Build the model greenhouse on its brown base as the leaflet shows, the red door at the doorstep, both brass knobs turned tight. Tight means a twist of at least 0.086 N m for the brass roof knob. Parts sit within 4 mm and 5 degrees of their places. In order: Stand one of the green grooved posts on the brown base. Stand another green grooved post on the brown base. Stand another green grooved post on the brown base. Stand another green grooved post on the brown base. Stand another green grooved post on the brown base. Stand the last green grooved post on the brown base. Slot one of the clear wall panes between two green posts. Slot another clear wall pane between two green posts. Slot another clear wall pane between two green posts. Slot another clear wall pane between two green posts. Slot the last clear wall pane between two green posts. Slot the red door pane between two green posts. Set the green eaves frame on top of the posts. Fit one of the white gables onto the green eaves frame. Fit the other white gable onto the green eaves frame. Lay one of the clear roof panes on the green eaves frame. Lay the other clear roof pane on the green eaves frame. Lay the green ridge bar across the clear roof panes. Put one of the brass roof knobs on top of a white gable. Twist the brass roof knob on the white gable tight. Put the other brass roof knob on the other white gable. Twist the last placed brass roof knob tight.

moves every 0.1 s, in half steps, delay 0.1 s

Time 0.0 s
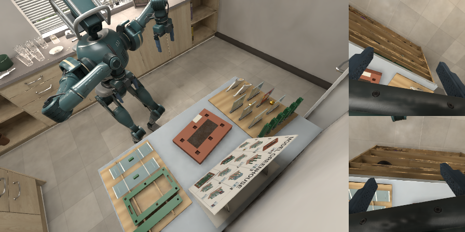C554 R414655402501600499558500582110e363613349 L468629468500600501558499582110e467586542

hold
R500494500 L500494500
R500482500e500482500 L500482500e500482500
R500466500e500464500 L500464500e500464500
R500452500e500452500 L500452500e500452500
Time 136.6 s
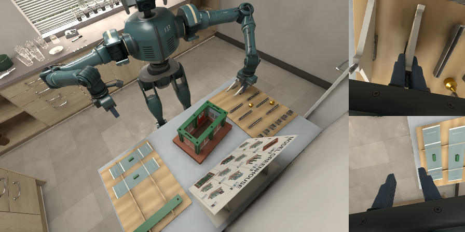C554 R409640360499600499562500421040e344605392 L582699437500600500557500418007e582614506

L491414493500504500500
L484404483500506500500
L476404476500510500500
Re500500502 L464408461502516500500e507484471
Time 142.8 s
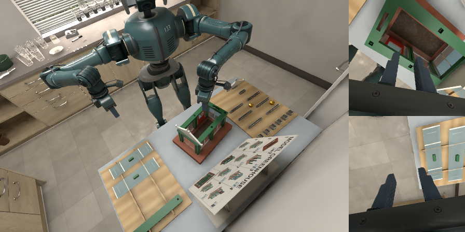C554 R409640360499600499562500421040e344606392 L516658375500600499465499406026e559603433

L571536594502466500500
L573536596502466500500
L573536596502464500500
L571536594502466502500e548514610
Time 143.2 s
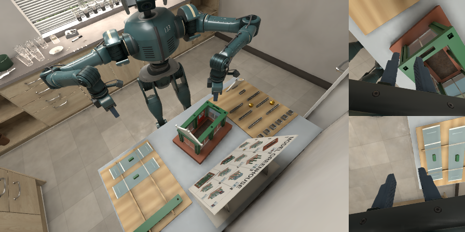C554 R409640360500600499562499421040e344606392 L532666397500600500493500400026e578608457

L573536594500466500500e539512615
L573536596500466500500e529510620
L571536594502466500500
L571536594502466500500
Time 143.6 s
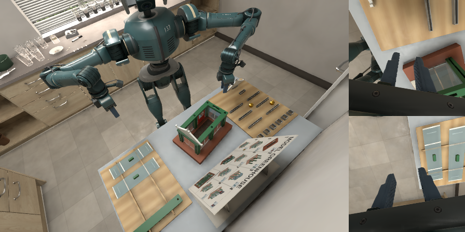C554 R409640360499600499562500421040e344605392 L547674417500600500518500402026e584610483

L571536594502466500500
L571534594500466500500
L571534592500466500500
L566532586500468500500
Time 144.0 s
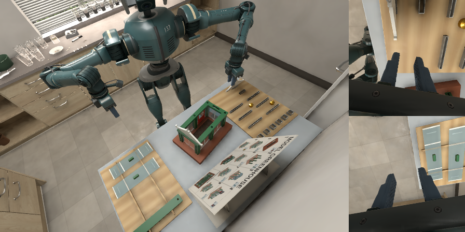C554 R409640360500600499562500421040e344605392 L562681437499600500541500409026e582612508

L557528573502472500500
L545522558502478500500
L530514539500486500500
L518508524500492498500
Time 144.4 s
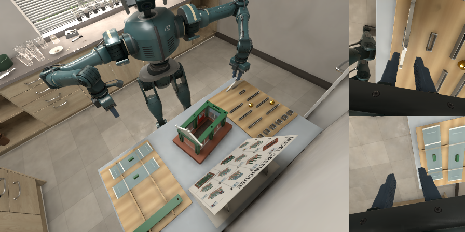C554 R409640360499600499562500421040e344605392 L572686449499600500556500417026e577610521

hold
hold
hold
L500514500
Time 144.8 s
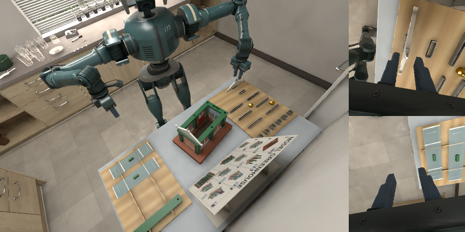C554 R409640360499600499562500421040e344605392 L573686450500600500557500418026e577610523

L500530502
L500544502
L500548502500498500500
L500550502
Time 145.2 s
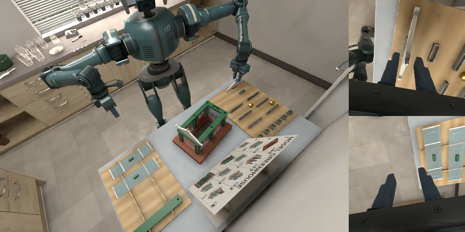C554 R409640360499600499562500421040e344605392 L573694451500600500557500418026e578611520

L500548500
L500538498
L500526500500500500474
L500514500
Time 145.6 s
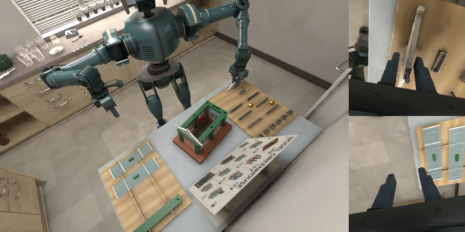C554 R409640360499600499562500421040e344605392 L573702451500600500557500418021e579612517

L500508500
hold
hold
L500486500
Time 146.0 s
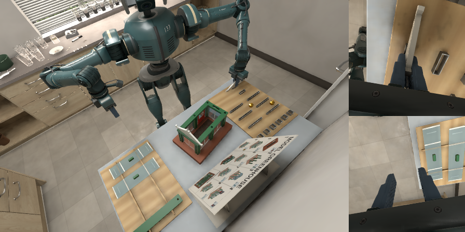C554 R409640360499600499562499421040e344605392 L573703451500600500557500418007e579612516

L498470496500502500500
L488456481500510500500
L477450464500520500500
L465448443500532500500
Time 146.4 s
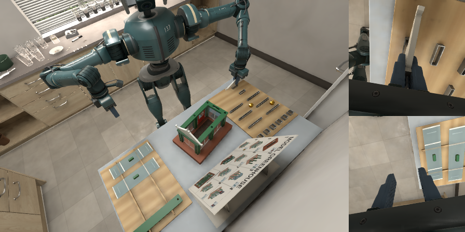C554 R409640360499600499562500421040e344605392 L571696448500600500554500416007e579612517

L455448430500542500500
L449450420500546500500e523502422
L444450417500548500500e520496408
L444452413500550500500
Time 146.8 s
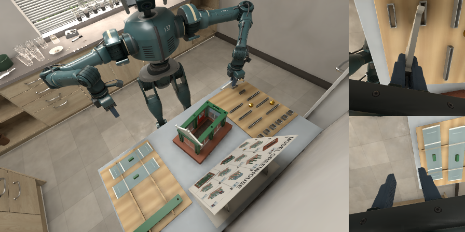C554 R409640360499600499562499421040e344605392 L562686433500600500526500403007e582613506

L442454411500552500500
L441452407500554502500
L439452407500554502500
L442452409498552500500
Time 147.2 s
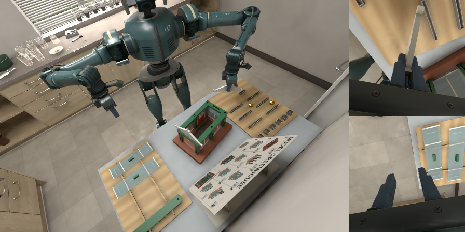C554 R409640360499600499562500421040e344606392 L548675412500600501483501401007e583611478

Re500500500 L442452409498552500500e474476394
L442454409500552500500
L444456413500552500500
L451462424498544500500
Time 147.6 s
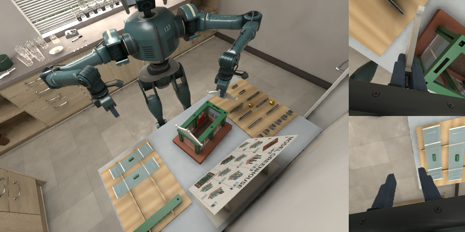C554 R409640360499600499562500421040e344605392 L537666395500600501451501413007e579607461

L460468437498536500500
L470476455498526500500
L479484470500518500500
L491492485
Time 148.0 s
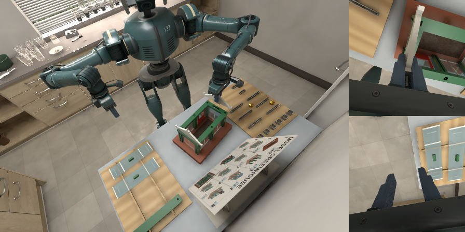C554 R409640360499600499562500421040e344606392 L529660383500600500431500428007e571604446

hold
hold
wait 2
L500516500
L500532500
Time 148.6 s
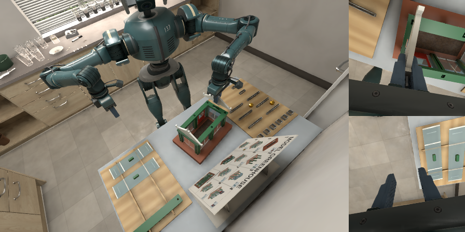C554 R409640360499600499562500421040e344606392 L529660382500600500430500428007e570605445

L500540500
L500536500e500508500
Re500500500 L500530500498500500500
L500524500
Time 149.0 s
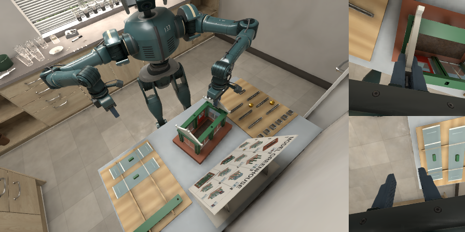C554 R409640360499600499562500421040e344606392 L529667382500600500431500428007e570607445

L500514502
hold
L500500500
hold
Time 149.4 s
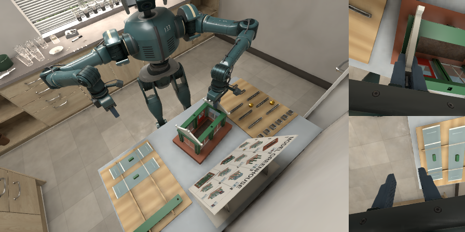C554 R409640360499600499562500421040e344606392 L529670383500600500431500428007e571608445

L500500500500500500519
hold
hold
hold
hold
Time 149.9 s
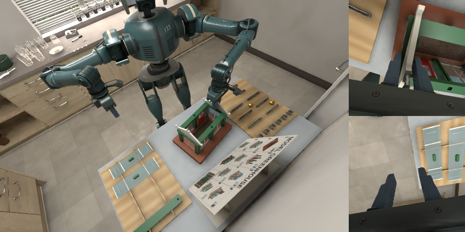C554 R409640360499600499562500421040e344606392 L529670383500600500431500428026e571608445

hold
L500496500
L500480500
L500460500
L500438500
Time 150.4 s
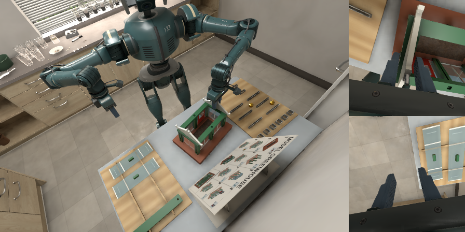C554 R409640360499600499562500421040e344606392 L529667383500600499431500428026e571606445

L500428502
L507434509
L518448522
L536460547
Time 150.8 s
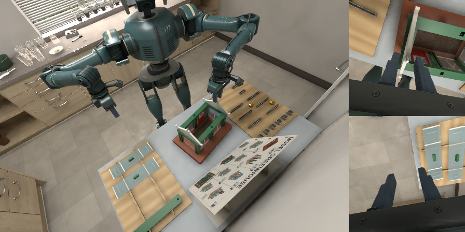C554 R409640360499600499562500421040e344606392 L530654384500600499431500428026e572601448

L553464572
L564468589
L569474596502500500514e540496607
L571476598e532498614
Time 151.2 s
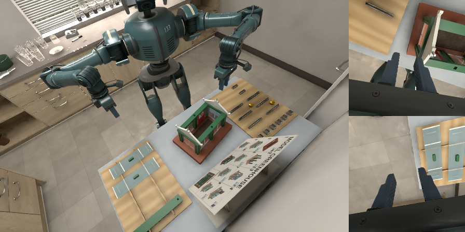C554 R409640360499600499562500421040e344606392 L541646399500600499431500428026e580600467

L571478598
L566482590
L557486579
L541490556
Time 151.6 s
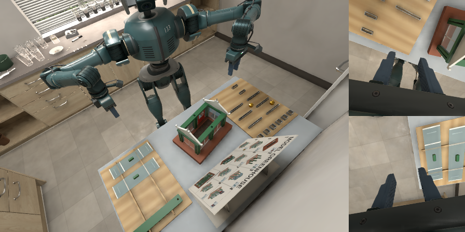C554 R409640360499600499562500421040e344606392 L555642418500600500431500428040e584602489

L528492538
L514496519
hold
hold
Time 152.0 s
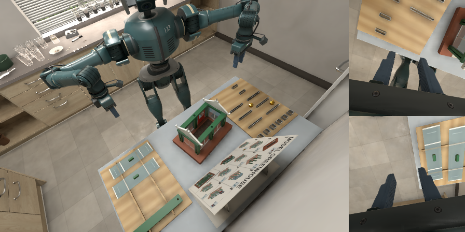C554 R409640360499600499562500421040e344606392 L560641425500600500431500428040e584603494

hold
B500499502
B499496507
B499491515
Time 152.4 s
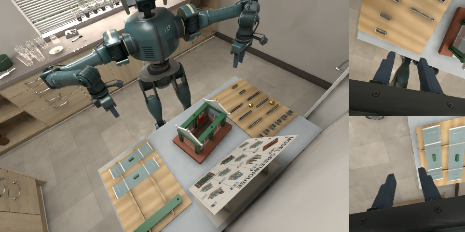C554 R409640360499600499562500421040e344606391 L560641426500600500431500428040e583603495

B498485524
B498480531
B497476538
B497472544
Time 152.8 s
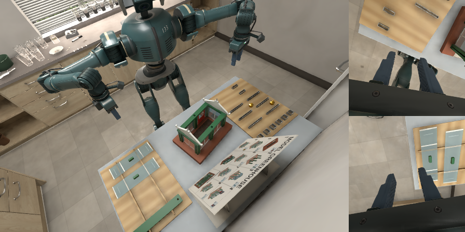C554 R411640356499600499567500425040e344606384 L558641431500600500436500424040e577603501

B497469551
B497466555
B497464558
B497462560
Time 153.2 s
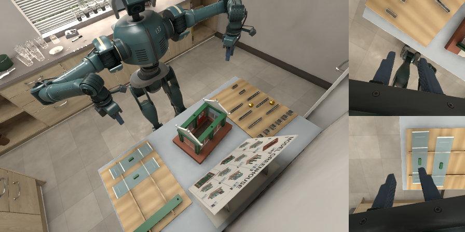C554 R418640347500600499578500437040e348606360 L551641444500600500449500414040e555603519

B497461562
B497461563
B497462562
B497463560
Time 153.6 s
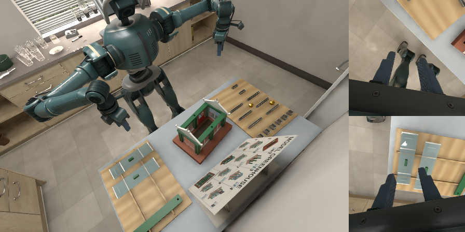C554 R426640337500600499588500452040e356606338 L540641457500600500465500406040e531603532

B497465557
B498468553
B498471547
B497474542
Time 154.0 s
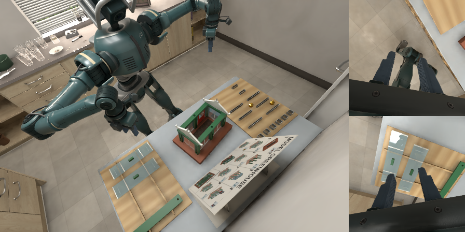C554 R436640331500600499594500467040e366606321 L528641468500600500481500402040e508603539

B497478535
B498483527
B499488519
B499494511
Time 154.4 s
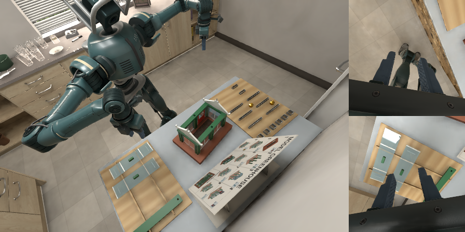C554 R441640328500600499597500476040e371606313 L521641472500600500490500401040e497603541

hold
hold
hold
hold
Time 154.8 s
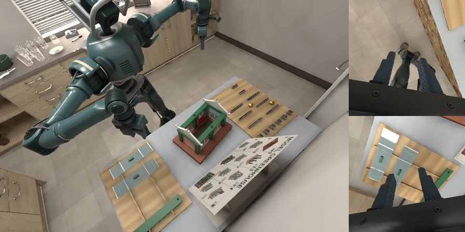C554 R443640327500600499597500477040e372606312 L520641473500600500491500400040e495603542

hold
hold
R493514495496494500504
R487530485492486501500
